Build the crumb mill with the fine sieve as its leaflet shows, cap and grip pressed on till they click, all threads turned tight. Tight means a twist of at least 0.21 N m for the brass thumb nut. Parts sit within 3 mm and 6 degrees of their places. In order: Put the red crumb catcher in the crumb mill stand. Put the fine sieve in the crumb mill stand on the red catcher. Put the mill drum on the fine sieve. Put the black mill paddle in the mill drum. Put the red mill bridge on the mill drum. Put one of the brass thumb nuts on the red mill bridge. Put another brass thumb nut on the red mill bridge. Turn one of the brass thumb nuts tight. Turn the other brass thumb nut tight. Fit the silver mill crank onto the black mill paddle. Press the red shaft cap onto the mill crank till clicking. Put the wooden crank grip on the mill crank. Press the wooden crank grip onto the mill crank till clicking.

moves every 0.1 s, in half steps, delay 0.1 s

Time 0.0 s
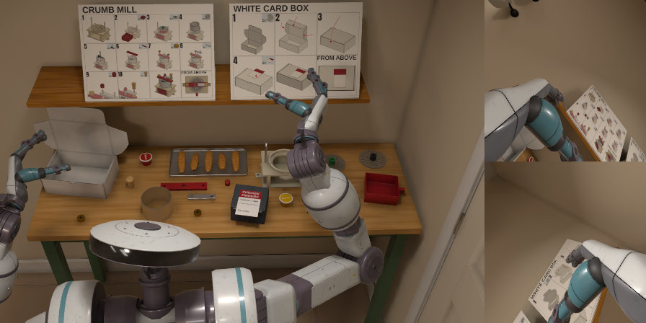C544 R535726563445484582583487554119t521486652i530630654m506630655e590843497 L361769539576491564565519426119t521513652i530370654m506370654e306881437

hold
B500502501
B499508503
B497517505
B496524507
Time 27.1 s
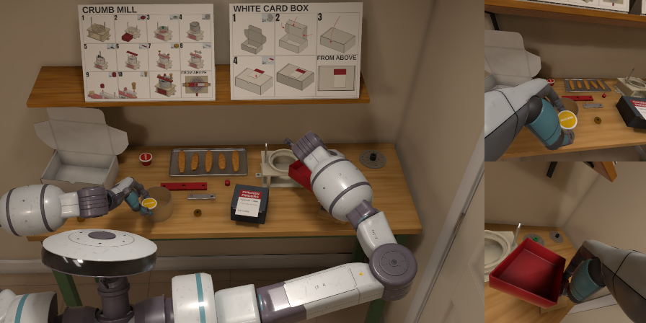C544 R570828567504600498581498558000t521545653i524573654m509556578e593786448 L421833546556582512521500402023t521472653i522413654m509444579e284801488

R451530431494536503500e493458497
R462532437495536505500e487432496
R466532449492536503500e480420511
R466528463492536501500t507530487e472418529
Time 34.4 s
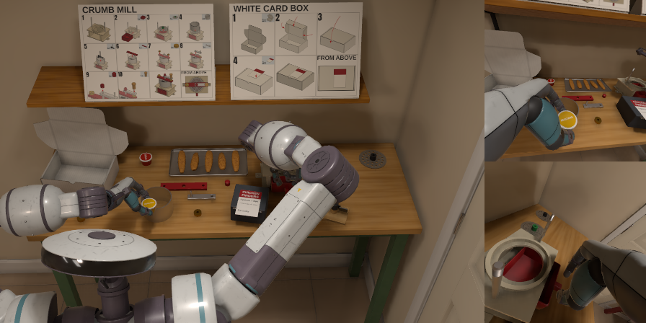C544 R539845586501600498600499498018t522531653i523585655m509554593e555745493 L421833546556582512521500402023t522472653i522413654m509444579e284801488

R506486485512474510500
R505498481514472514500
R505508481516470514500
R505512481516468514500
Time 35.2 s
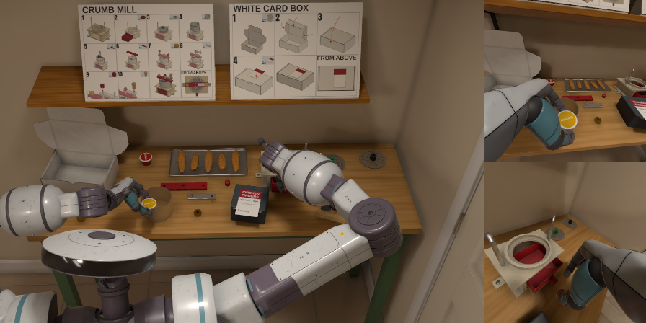C544 R540844579481597515590511542018t522531653i523585655m509554593e582762464 L421832546556582512521500402023t522472653i522413654m509444579e284801488

R504512487512478510500
R503510491509482509500e538638456
R501508494507486507500e524660472
R497506496505488505500e510672486
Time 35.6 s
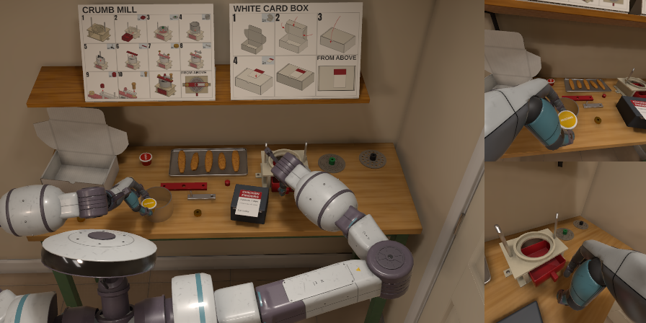C544 R541846577472594520581512557018t522531653i523585655m509554593e593789452 L421833546556582512521500402023t522472653i522413654m509444579e284801488

R497506496505488505500e492672499
R501510494505490505500e485640494
R503510493505490503500e486594490
R505506491507484507500
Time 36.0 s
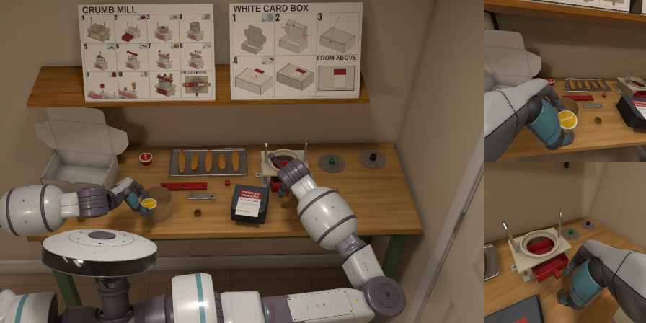C544 R540847576466592521575513564018t522531653i523585655m509554593e592824450 L421833546556582512521500402023t522472653i522413654m509444579e284801488

R504512487510476511500
R508516485514472514500
R506518487514468514500
R504518489514468514500
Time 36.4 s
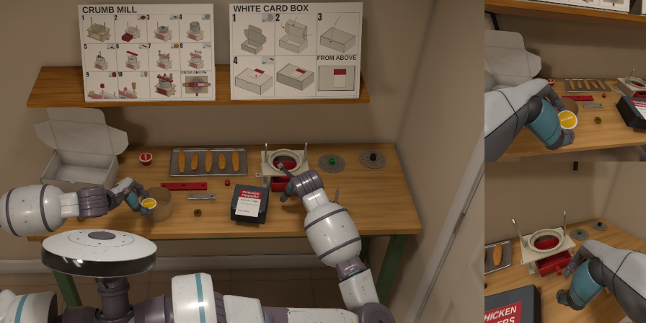C544 R541850573455587521561512578018t522531653i523585655m509554593e588845443 L421833546556582512521500402023t522472653i522413654m509444579e284801488

R503516491517468516500
R503516495517468516500
R502516498515468516500
R502518500512468514500
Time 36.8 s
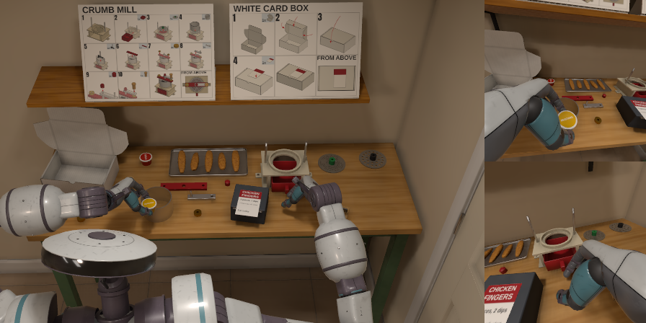C544 R541853572442580518539507592018t522531653i523585655m509554593e582860436 L421832546556582512521500402023t522472653i522413654m509444579e284801488

R500518502512470514500
R499514504512474514500
R499510504510480511500
R501506508505490505500
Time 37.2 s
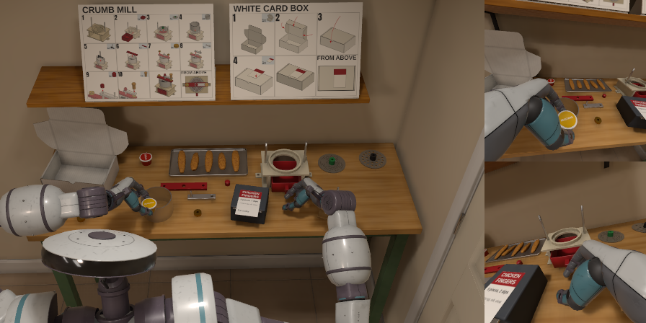C544 R540856572432572512518501598018t522531653i523585655m509554593e578867436 L421833546556582512521500402023t522472653i522413654m509444579e284801488

R501502516502496502500
R499500520
R498500523
R499500522
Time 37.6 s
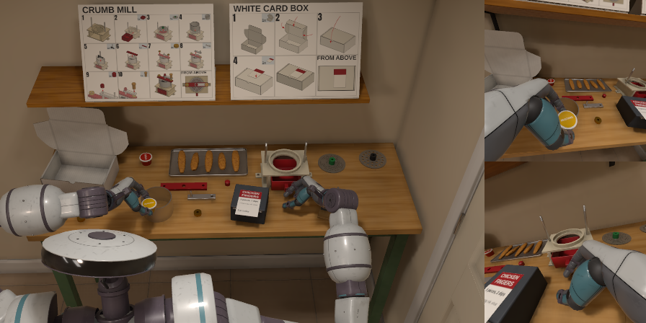C544 R540856575430571510514500599017t522531653i523584655m509554593e577868439 L421833546556582512521500402023t522472653i522413654m509444579e284801488

R499500522
R501500516
hold
hold
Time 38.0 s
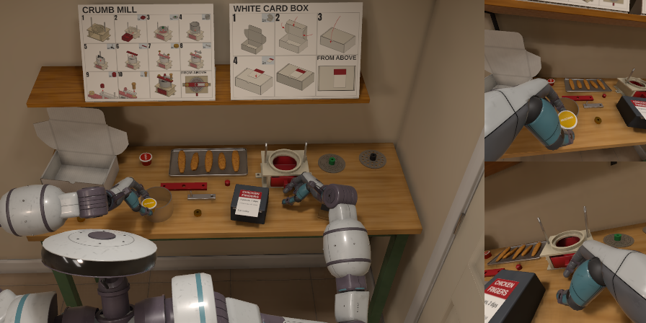C544 R540856579430571510514500599017t522531653i523584655m509554593e578866443 L421833546556582512521500402023t522472653i522413654m509444579e284801488

hold
hold
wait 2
R499500504
R499500506
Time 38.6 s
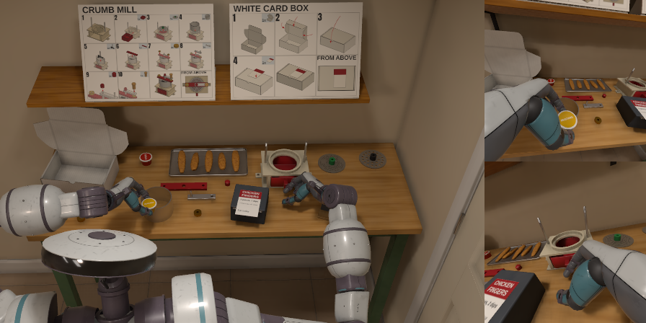C544 R540856579430571510515500599017t522531653i523584655m509554593e578866443 L421833546556582512521500402023t522472653i522413654m509444579e284801488

hold
R500500502
hold
hold
R498484486
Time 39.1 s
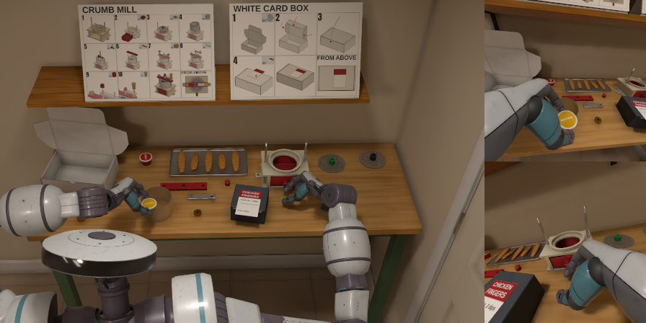C544 R540856580430571510515500599017t522531653i523584655m509554593e578866444 L421833546556582512521500402023t522472653i522413654m509444579e284801488

R495466470
R483444458
R466430453
R454424455
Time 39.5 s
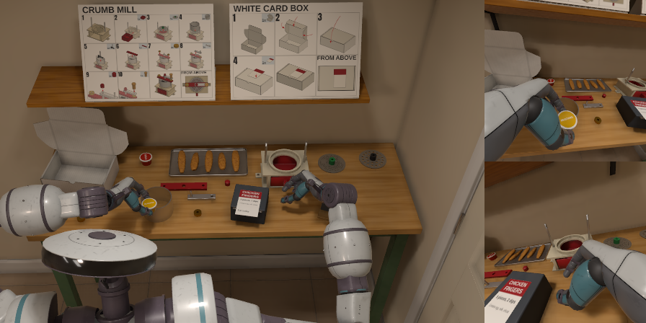C544 R538847573430571511515499599017t522531653i523584655m509554593e579865441 L421832546556582512521500402023t522472653i522413654m509444579e284801488

R451428461
R459442472
R471460482
R485480492
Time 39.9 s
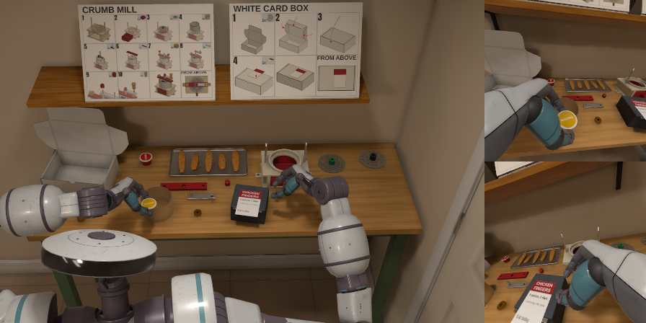C544 R528833566431571511515499599017t522531653i523584655m509554593e581861440 L421833546556582512521500402023t522472653i522413654m509444579e284801488

R495496497498500502500
hold
R500500500
hold
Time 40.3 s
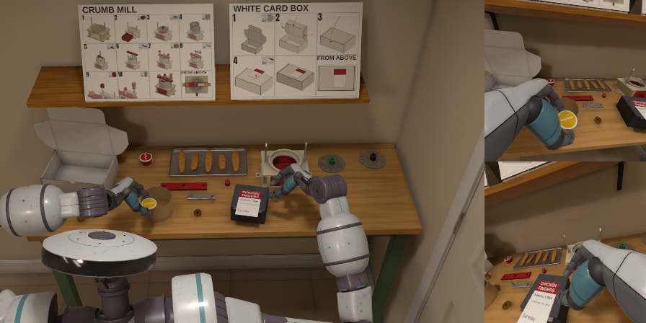C544 R527832565430571510515500599017t522531653i523584655m509554593e582860440 L421833546556582512521500402023t522472653i522413654m509444579e284801488

hold
B499499496
B496495486
B492490471
B488485457
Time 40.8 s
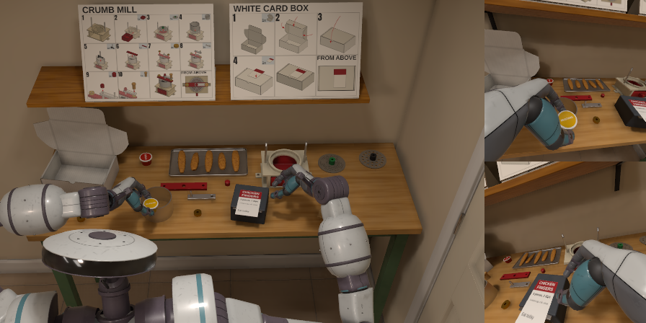C544 R530832563430571511517500599017t522531653i523584655m509554593e584860437 L424833546557582511519500402023t522472653i522413654m509444579e287801489

B484480445
B481478436
B480477430
B480476429
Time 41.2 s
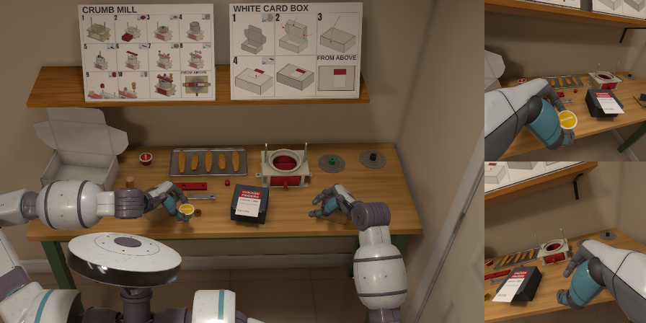C544 R565832539433571522532500595017t522531653i523584655m509554593e598860407 L458833539557582502503500400023t521472653i522413654m509444579e313801505

B480476431
B481479437
B484482445
L496500500500500500500 B488485457
